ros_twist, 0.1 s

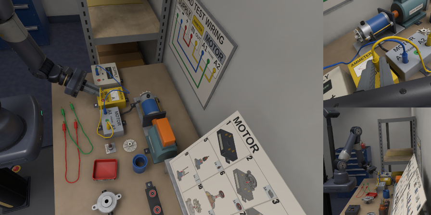R 421 84 112, 82 -36 -44, -40 -92 -1, 11. Base. Camera 430 -483 765, 28 53 -80, 94 -31 12

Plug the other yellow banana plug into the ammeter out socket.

twist: {linear: {x: 0.000, y: 0.000, z: -0.025}, angular: {x: 0.00, y: 0.00, z: 0.00}}
gripper: {position: 0.000}
cmd_vel: {linear: {x: 0.000, y: 0.000}, angular: {z: 0.00}}
